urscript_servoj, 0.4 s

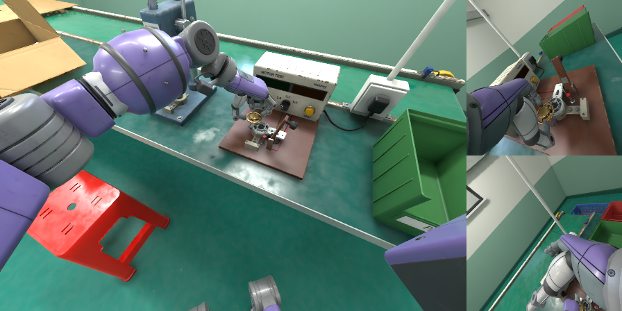R joints 38 136 44 124 -88 89 2, 478 -259 427, 91 8 -40, -7 -93 -35, 96, tips 15 -12 123, 21 106 124, 4 106 125, -13 107 122. L joints 117 0 -79 63 105 -62 -46, 533 -196 49, -1 -12 -99, 19 98 -12, 23, tips 16 -21 106, 16 -74 108, 7 -44 67, -10 -41 60. Torso joints 248. Camera 202 -24 370, 57 -19 -80, -32 -95 0
servoj([0.6555, 2.3803, 0.7597, 2.1626, -1.5302, 1.5525, 0.0417]) # right
rq_move(0) # right
set_thumb([0.015, -0.012, 0.123]) # right
set_index([0.021, 0.106, 0.124]) # right
set_middle([0.004, 0.106, 0.125]) # right
set_ring([-0.013, 0.107, 0.122]) # right
servoj([2.0361, 0.0002, -1.3796, 1.0951, 1.8344, -1.0744, -0.8088]) # left
rq_move(194) # left
set_thumb([0.016, -0.021, 0.106]) # left
set_index([0.016, -0.074, 0.108]) # left
set_middle([0.007, -0.044, 0.067]) # left
set_ring([-0.010, -0.041, 0.060]) # left
set_torso([0.248])

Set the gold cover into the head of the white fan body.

servoj([2.0330, 0.0003, -1.3858, 1.1194, 1.8215, -1.0600, -0.7845]) # left
rq_move(203) # left
set_thumb([0.016, -0.023, 0.106]) # left
set_index([0.017, -0.071, 0.107]) # left
set_middle([0.006, -0.044, 0.068]) # left
